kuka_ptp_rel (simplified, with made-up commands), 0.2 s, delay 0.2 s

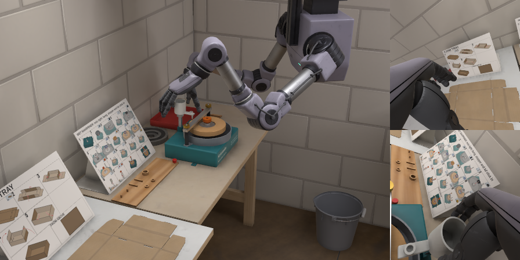R joints 13 23 105 32 -80 -10, 532 -352 231, -1 1 -100, 95 30 -1, 66, tips 15 6 124, 24 87 125, 5 86 125, -11 41 61, -27 38 56. L joints 54 27 96 28 -112 3, 593 425 527, 0 0 -100, -100 0 0, 96, tips 15 12 123, 26 -105 124, 5 -106 125, -16 -106 122, -40 -102 103. Torso joints 663. Base. Camera 725 1995 1202, -10 -90 -43, -99 12 -1

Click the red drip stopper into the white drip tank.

R: PTP_REL {A1 0.38, A2 0.37, A3 0.73, A4 0.29, A5 -0.93, A6 0.53}
R: GRIP(66.6)
